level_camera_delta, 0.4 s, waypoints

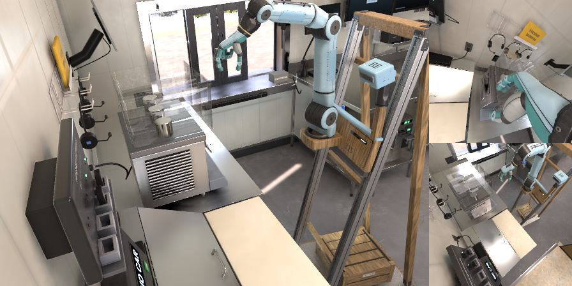R 24 394 1275, -6 99 -8, -99 -5 13, 51, tips 15 13 125, 24 76 126, 6 80 125, -10 40 66, -21 39 60. Camera 1121, -4 50 87, 100 8 0

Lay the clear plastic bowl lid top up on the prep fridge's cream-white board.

R408497547491537505492t500506499i500497499m500493499r500500500l500500500
